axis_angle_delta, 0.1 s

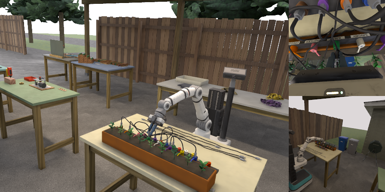R 776 -84 136, 63 -1 -77, 0 100 -1, 14. Base. Camera 1868 740 816, -74 -61 -29, -65 76 6

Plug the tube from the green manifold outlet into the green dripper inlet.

position: 0.0 0.0 -0.8; rotation: -0.41 0.64 0.65 0.1; gripper: 0.0
